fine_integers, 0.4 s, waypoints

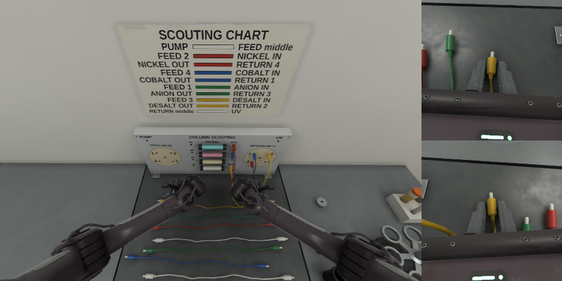R 466 -247 16, 12 -66 -75, -98 -17 0, 19. L 470 198 16, 6 67 -74, 100 -9 0, 19. Base. Head 0 48. Camera 134 0 779, 67 0 -75, 0 -100 0
46586,-24745,1562,19703,-16505,7523,1924,47029,19797,1644,-18862,-17174,-7300,1931,0,0,0,6,8376

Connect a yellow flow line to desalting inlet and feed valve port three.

46589,-24742,1570,19639,-16498,7681,26,47038,19815,1665,-18863,-17171,-7301,31,58,-7,6,29,8373
